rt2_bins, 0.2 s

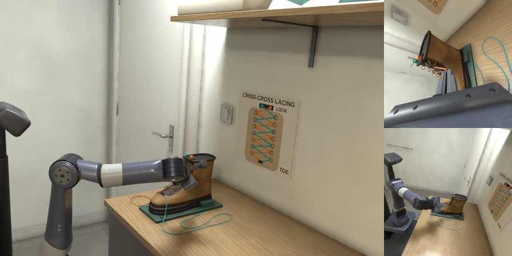R 537 -107 168, 69 58 -44, 23 -75 -62, 2. Base. Camera -205 -1167 642, 56 80 -21, 83 -56 6

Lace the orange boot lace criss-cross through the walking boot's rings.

0 118 129 136 129 165 90 255 128 128 128
